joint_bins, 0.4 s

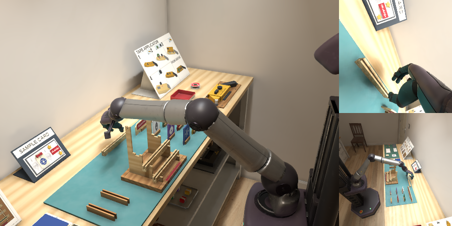R joints -13 47 -37 63 -10 37 0, 727 -188 81, -10 -58 -81, 98 -18 1, 32, tips 15 23 124, 24 70 126, 6 70 125, -10 40 66, -21 39 60. Torso joints 501. Base. Camera 160 902 796, 25 -84 -47, -96 -27 -2

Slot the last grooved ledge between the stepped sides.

127 137 124 136 127 116 137 85 128 128 128 128 128 128 128 128 128 128 128 128 128 128 128 128 128 128 128
